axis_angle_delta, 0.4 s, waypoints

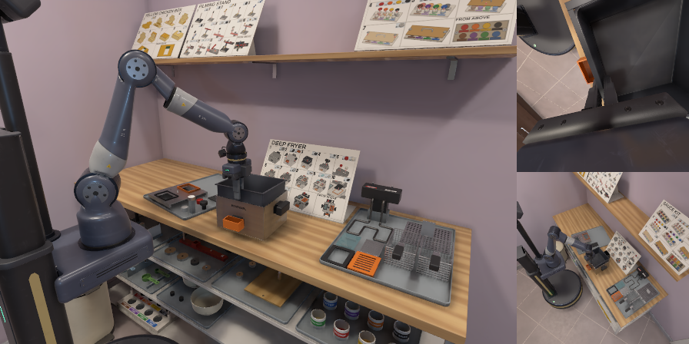R 406 -257 157, 1 -3 -100, 100 8 0, 7. Base. Camera -358 -882 563, 78 55 -31, 58 -82 0

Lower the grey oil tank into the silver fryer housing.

position: -0.3 0.0 -0.2; rotation: 0.01 1.00 0.00 0.6; gripper: 0.0
base: 0.0 0.0 0.0
